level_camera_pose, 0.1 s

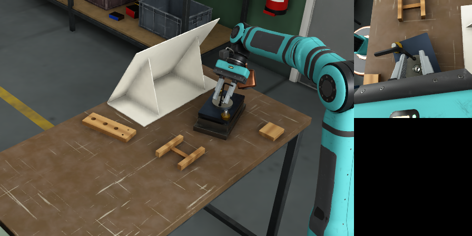R 203 909 1416, -33 77 -55, -86 0 51, 30. Camera 1831, 3 58 82, 100 -6 0
R551727604467577445414500551030

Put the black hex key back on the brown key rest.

R551727604467576444414500551000
